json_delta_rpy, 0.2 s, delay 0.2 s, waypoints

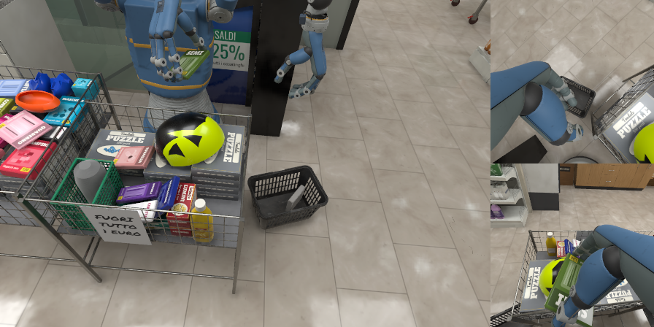R 642 246 1067, 4 42 -91, 92 -37 -13, 154, tips 27 -17 197, 37 166 199, 7 166 200, -22 165 194. L 632 615 995, -4 -57 -82, -25 -79 56, 52, tips 27 -36 198, 37 -113 200, 7 -114 199, -22 -115 193. Camera 1582 468 1644, -64 1 -77, -6 100 6

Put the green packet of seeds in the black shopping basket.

{"right": {"position": {"x": -11.7, "y": 88.6, "z": 25.9}, "rotation": {"roll": 6.3, "pitch": -4.8, "yaw": 16.8}, "grip": 0.93, "thumb": {"thumb_x": -0.6, "thumb_y": 19.5, "thumb_z": 4.3}, "index": {"index_x": 0.0, "index_y": -9.6, "index_z": 2.9}, "middle": {"middle_x": 0.1, "middle_y": -4.3, "middle_z": 0.1}, "ring": {"ring_x": 0.0, "ring_y": -3.4, "ring_z": 0.8}}, "left": {"position": {"x": -6.1, "y": -75.1, "z": 90.1}, "rotation": {"roll": -13.6, "pitch": 7.5, "yaw": 11.0}, "grip": 0.33, "thumb": {"thumb_x": 0.2, "thumb_y": 0.3, "thumb_z": -0.8}, "index": {"index_x": 0.0, "index_y": -0.4, "index_z": 0.2}, "middle": {"middle_x": 0.0, "middle_y": 0.0, "middle_z": -0.1}}}
